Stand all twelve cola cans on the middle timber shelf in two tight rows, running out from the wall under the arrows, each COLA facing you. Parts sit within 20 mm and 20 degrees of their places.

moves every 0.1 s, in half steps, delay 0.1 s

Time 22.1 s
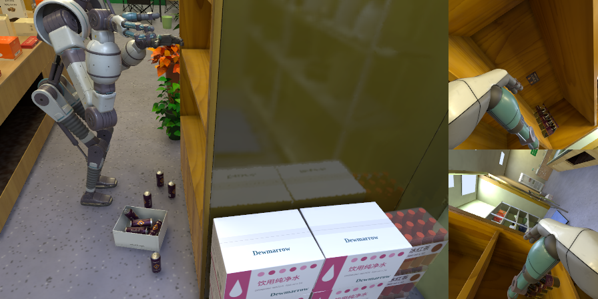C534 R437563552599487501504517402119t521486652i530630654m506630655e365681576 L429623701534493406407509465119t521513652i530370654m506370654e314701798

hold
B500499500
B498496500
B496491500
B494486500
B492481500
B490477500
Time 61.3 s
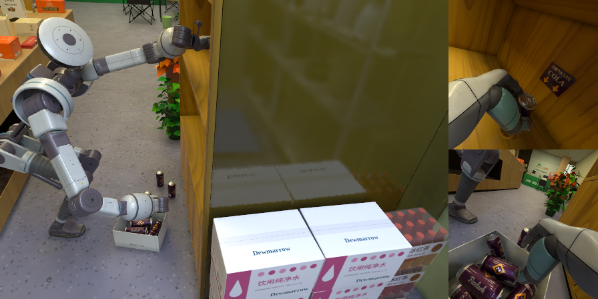C534 R406858599472595510478483596058t521519653i530597655m506597654e359754507 L515612631587548484482500402049t522478653i529409654m506407654e408638698

R498510501 L525496506
R500504500 L512498501
hold
R500500500
L498496501
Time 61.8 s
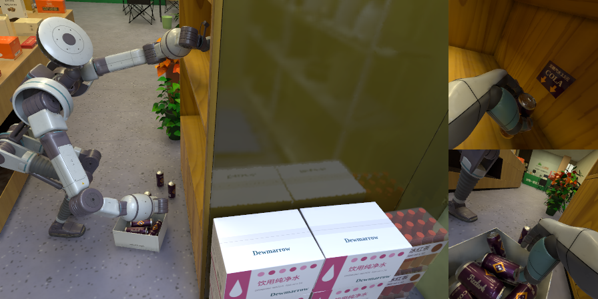C534 R406860599472596510478484596058t521519653i530597655m506597654e359755508 L520612632587547484482500402049t522478653i529409654m506407654e408638697

R500502500 L501498502
R499510498502502499500 L510500502
R497520499505502497500 L522504505501500502500
R496536497506502495500 L543508511t501470493
R497548499510502493500 L559512517504500503500
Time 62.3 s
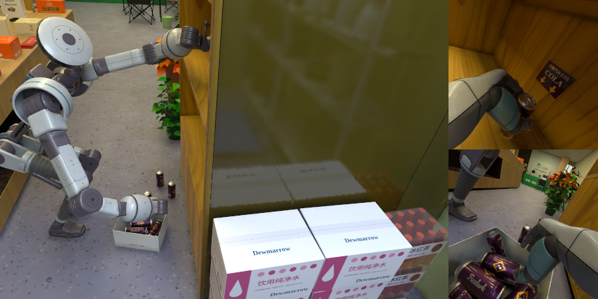C534 R406862599473596511479483596058t521519653i530597655m506597654e358756509 L522612632587547484482500402049t522478653i529409654m506407654e408639696

R496556500508504494500 L568516519e504498471
R494558501506502495500 L572518517503500501500e503496468
R495554504505502496500 L573514519503500501500
R495548504 L570510518
R496540506 L565508516
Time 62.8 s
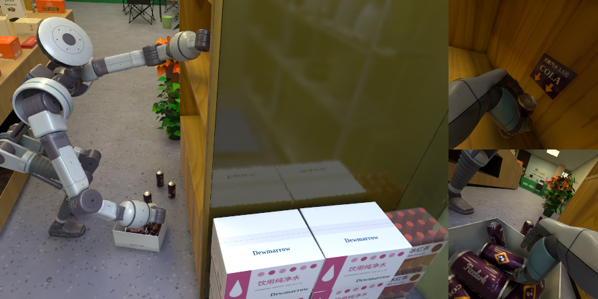C534 R405876599477596518480477595058t521519653i530597655m506597654e354763516 L539616637585550485482502402049t521478653i529409654m506407654e410639687

R496532506 L559508512
R494528507 L549506510
R495524504 L537506509
R498516505 L525506506
R499510503 L515506504
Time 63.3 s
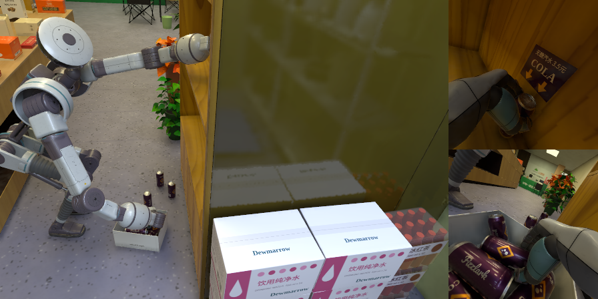C534 R404885601478596518480477595058t521519653i530597655m506597654e354767524 L554619640585550485482502402049t521478653i529409654m506407654e410638673

R500504500 L505506502
L500504500
hold
hold
R498508501t500502500i500498500m500499500 L500502500t502477496i500514498m500509498
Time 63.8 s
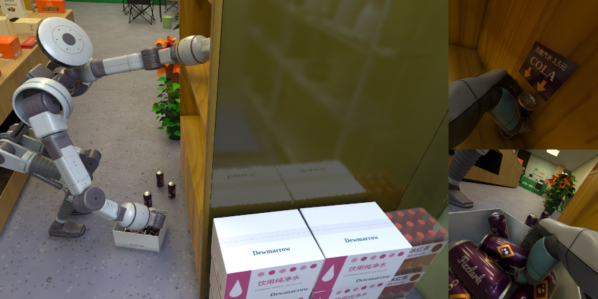C534 R404886601478596518480477595058t521519653i530597655m506597654e354767524 L555620640586550486482502402049t521478653i529409654m506407654e411639673

R499514503t500505500i500494500m500495500 Lt501492499i500505499m500503499
R499512503t500508500m500492500 Lt500501500i500499500m500499500
Rt500501500i500499500m499500500
Rt500512498i500494498m500499499 Lt499500500i500499500m500499500
Rt501524495i500486497m500495498 Li500499500m500499500
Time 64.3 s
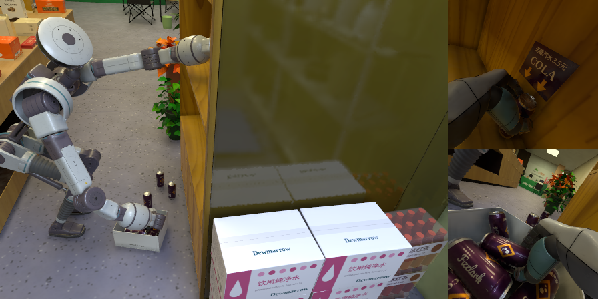C534 R404887601478596518480477595054t522521653i530594655m506595655e355767526 L555621640586550486482502402053t522480653i530407654m506406654e411639673

Rt502531493i499480496m500491498 Lt500502500i500497500m500497500
Rm500490498 Lt500504500i500494500m500495500
Rt502530493i499479496m500489498 Lt500504500i500493500
Ri500479496 Lt500502500i500492500m500498500
R501496502 L497500504
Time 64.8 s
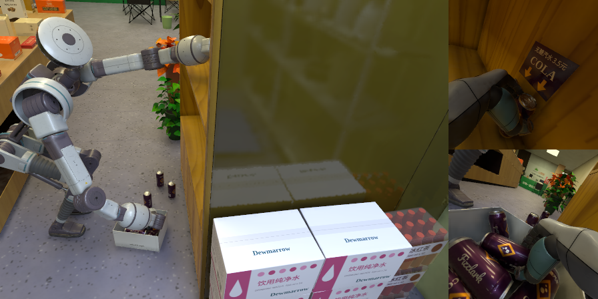C534 R404887601478596518480477595051t522523653i530593654m506594654e355767526 L555621640586550486482502402061t521484653i529404654m506401654e411639673

R500488500 L491496504t500499500i501493500
R500472500 L477490508i501495501e498494538
R500454500 L463480506i501499501
R502436499 L448476507499502503500i500503500
R502422499 L436478506498506505500i500504500
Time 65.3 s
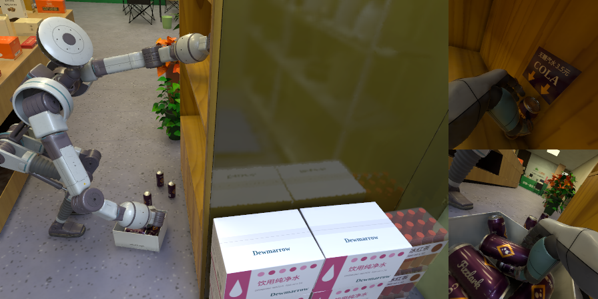C534 R404879602478596518480478595051t521522653i530593655m506594654e354764518 L548617642586550485482502402064t521483653i530398655m506401654e410638683

R504412498 L429486505496510506500
R503406496 L424492503495516509500i500502500e487510590
R504402498504502503500 L422500499494522512500e485510589
R504398498505504506500 L420506495493528512500e483520590
R509394496506506508500 L417510493490534511500e481526591
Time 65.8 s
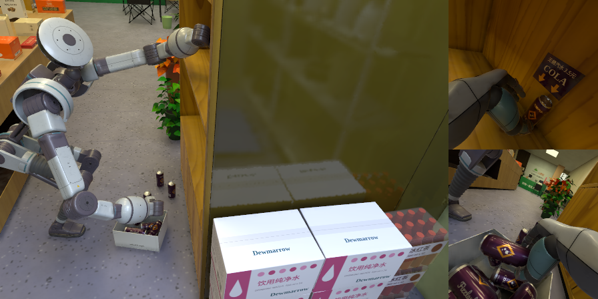C534 R404858601479596519481477595051t521522653i530593655m506594654e353757505 L531617641580554474470497405062t521483653i530401655m506401654e408641700

R510396493508510512500 L412516497490536511500
R517392490510512513500 L412510502491538509500
R519390489514514516500 L407502504492540506500
R521388488515516517500 L404494508492540502500e465536590
R521388488514516520500 L403488510493540499500e459530590
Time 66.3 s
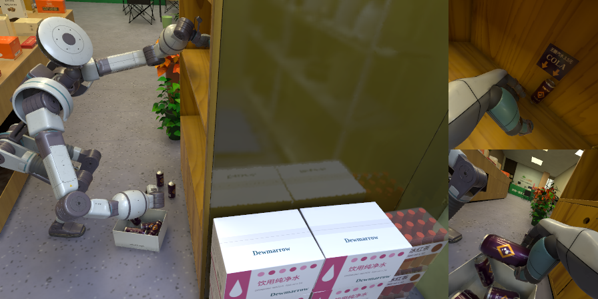C534 R408828599471591531495467594051t521522653i530593655m506594654e351745491 L506619640562555445440488421062t521483653i530401655m506401654e400651727

R521386488514516520500 L400484509494540496500
R519386489514516520500 L400482508495540494500
R518388487511516519500 L402484504496540491500e456534571
R518388487511514519500 L403484501497540488500
R516386488512514521500 L405486496498540487500
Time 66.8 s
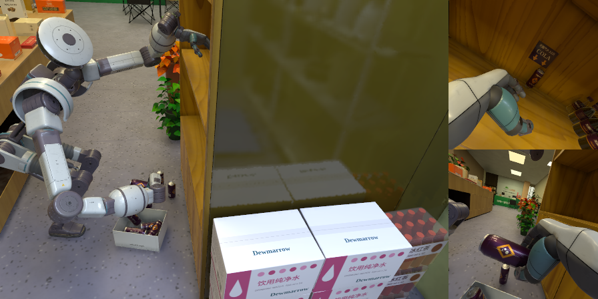C534 R412798597463582544513458590051t521522653i530593655m506594654e350736481 L480615641545549425417491445062t521483653i530401655m506401654e390659746

R515386489512514521500 L407494491498540487500
R514388487512516521500 L411502485499540485500e465540543
R513388485512516521500 L415510478499538485500e466542540
R511388486510516522500 L419520474499538485500e471544532
R510388484509516520500 L424530470499538483500e472552529
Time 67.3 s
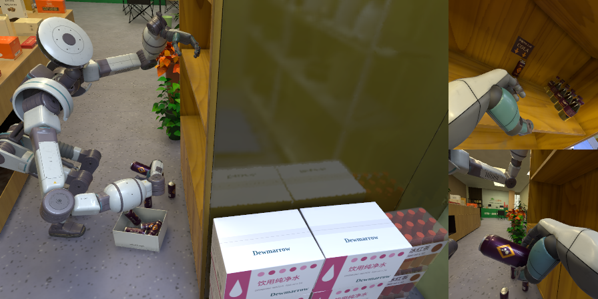C534 R415772594457571556531454583051t520522653i530593655m506594654e348728475 L459616637527546415404501471062t521483653i530401655m506401654e383667755

R512388483511516519500t505531493i499481496 L431544466500538482500
R511388481512516521500 L435554465500536480500
R511386481512516521500 L439564460501534479500
R510388480512516521500 L442574457501534478500
R512388479514516520500 L444578456501532475500e475568507
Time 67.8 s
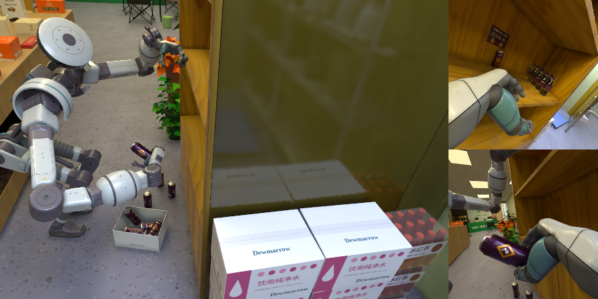C534 R417743591455558568550454573051t521522653i529593655m506594654e344716466 L441629628508544411402518501062t521483653i530401655m506401654e376682761

R514390478514516520500 L445584453501530475500e474566506
R515390480514514520500 L445584453502528472500e475564503
R516390477512512521500 L442584452502526472500e478564499
R518394476511510519500 L443580454503522470500e480558496
R518398476512510516500 L443574454503518470500e482552495
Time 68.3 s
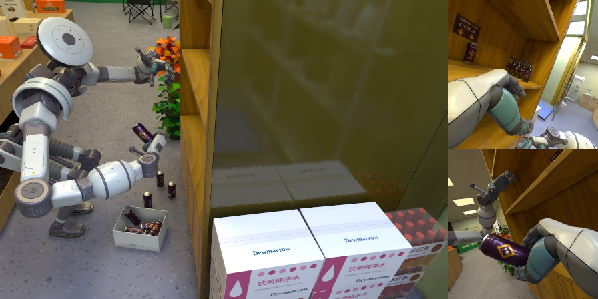C534 R421711585455542579567457560051t521522653i529593655m506594654e339702459 L425652615497547412413543526062t521483653i530401655m506401654e369701762

R517408481511508515500 L448564460505516473500
R514424482509508514500 L455552466505514478500
R509442487508506512500 L467540476503510483500
R506458490506504508500 L476528482500506487500
R505474496 L486516489501504493500
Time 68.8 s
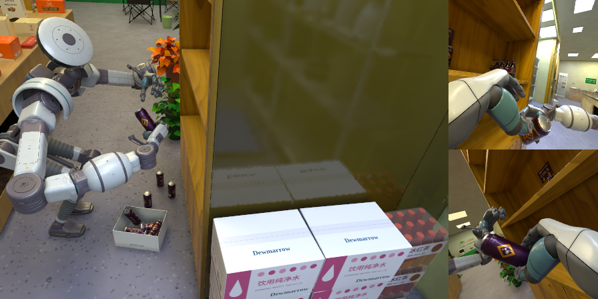C534 R424693581457532584575460553051t521522653i529593655m506594654e337695457 L415665607498550413426558535062t521483653i530401655m506401654e366710760

L493506494
hold
R500500500501500502500
hold
hold
L499506494499502498500t500504500i500496500m500496500
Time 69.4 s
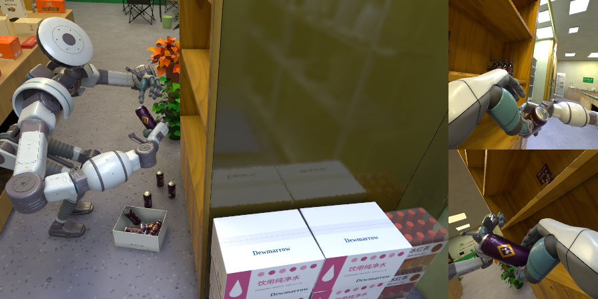C534 R425692581456531585575461553051t521522653i529593655m506594654e337695457 L414665607497550414427558536062t521483653i530401655m506401654e366710760

L499514483498504496500t500505500i500495500m500495500
L500526467497504495500
L498532454497504495500
L497536446498504496500
L498534444498504496500
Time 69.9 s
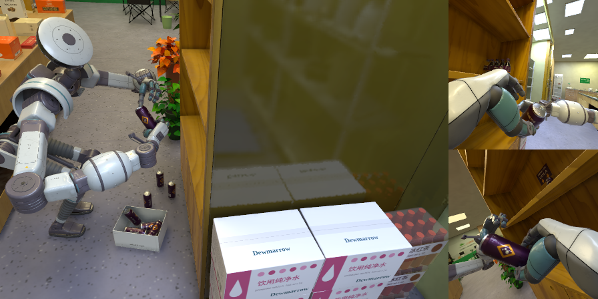C534 R425692581456531585575461553051t521522653i529593655m506594654e337695457 L414670601497549413430561537071t521488653i530396655m506396654e369715755

L498530450
L498524459
L496516473
L497510484
L498504492
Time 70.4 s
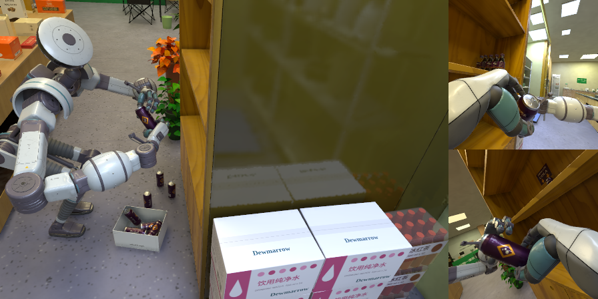C534 R425692581456531585575461553051t521522653i529593655m506594654e337695457 L413677589496549413432562538071t521488653i530396655m506396654e373725744

hold
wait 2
Lt500495500i500504500m500503500
Lt500491500i500507500m500507500
Lt500489500i500510500m500510500
Lt500489500i500511500m500511500
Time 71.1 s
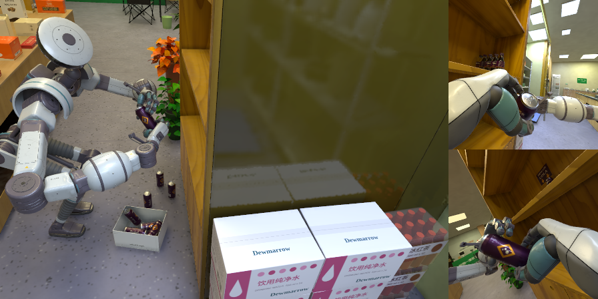C534 R425692581456531585575461553051t521522653i529593655m506594654e337695457 L413677588496549413432562538061t521482653i530401655m506401654e373726743

Lt500490500i500511500m500511500
Lt500497500i500503500m500499500
Lt502484497i499509498m500501499
Lt503472494i499515497m501505498
Lt503471493i499518496m501508498
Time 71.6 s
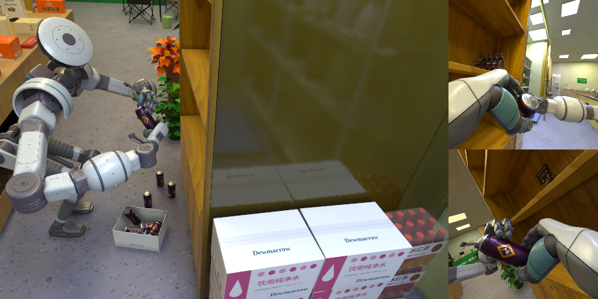C534 R425692581457531585575461553051t521522653i529593655m506594654e337695457 L413677588496549413432562538052t521478654i530406655m505406654e373726743

Lt502469492i500523495m501512497
hold
Lt502470493
hold
Rt502516498i500490499m500495499 L500498500
Rt501500500i500499500m500499500
R500496500t500499500i500501500m500501500 L500496500
R498496501 L500494500
R498496501t500501500i500501500m500501500
